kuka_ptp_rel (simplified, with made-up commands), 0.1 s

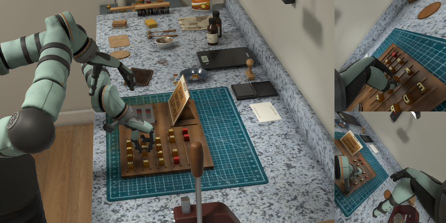R joints 115 83 -60 120 134 -115 103, 420 -207 326, 0 0 -100, 100 0 0, 81, tips 13 -10 103, 18 89 104, 3 90 105. L joints 109 23 -94 91 86 -79 115, 510 -90 50, 0 0 -100, -99 15 0, 4, tips 13 -27 104, 13 -50 105, 6 -37 59. Torso joints 237. Base. Camera 260 -1457 952, 20 85 -49, 96 -27 -6

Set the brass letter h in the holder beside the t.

R: PTP_REL {A1 0.01, A2 -0.05, A3 -0.02, A4 -0.03, A5 -0.01, A6 -0.01, A7 0.02}
L: PTP_REL {A1 0.34, A2 1.72, A3 0.44, A4 1.14, A5 1.10, A6 -0.02, A7 -0.86}
L: GRIP(0.0)
L: SET_middle({middle_x 0.0, middle_y -0.1, middle_z -1.5})
